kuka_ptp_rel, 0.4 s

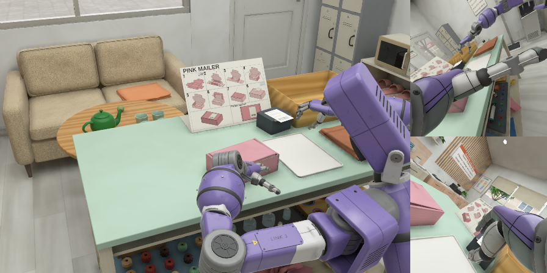R joints 144 67 -106 103 67 -19 26, 666 -238 957, 54 19 -82, 71 40 57, 47, tips 15 12 124, 21 73 125, 4 75 125, -12 74 121. L joints 138 83 -87 125 118 -57 -25, 434 201 924, 8 -16 -98, -43 88 -17, 96, tips 122 -1 31, 26 -141 100, 4 -150 105, -17 -143 100. Torso joints 257. Base. Camera -353 847 1679, 75 -45 -48, -52 -85 -1

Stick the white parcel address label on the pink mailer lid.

R: PTP_REL {A1 -19.69, A2 -1.67, A3 20.26, A4 3.04, A5 -42.77, A6 -16.16, A7 39.26}
R: GRIP(38.6)
R: SET_thumb({thumb_x -0.3, thumb_y 4.6, thumb_z 0.0})
R: SET_index({index_x 0.0, index_y 0.4, index_z 0.0})
R: SET_middle({middle_x 0.0, middle_y -2.8, middle_z 0.1})
L: PTP_REL {A1 3.93, A2 -0.01, A3 -2.84, A4 -0.05, A5 0.71, A6 -0.37, A7 0.20}
SET_torso({t1 -5.2})
